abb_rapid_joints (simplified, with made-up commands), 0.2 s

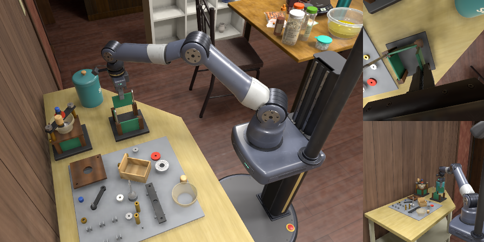R joints 34 60 36 1 84 -37, 586 -354 147, 1 1 -100, 4 -100 -1, 4. Torso joints 590. Base. Camera 645 656 977, -22 -67 -71, -95 33 -1
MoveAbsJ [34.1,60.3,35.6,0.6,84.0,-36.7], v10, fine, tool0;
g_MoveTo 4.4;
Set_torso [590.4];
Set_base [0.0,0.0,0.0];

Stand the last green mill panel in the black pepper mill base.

MoveAbsJ [34.1,60.6,36.0,0.6,83.4,-36.7], v30, fine, tool0;
g_MoveTo 0.4;
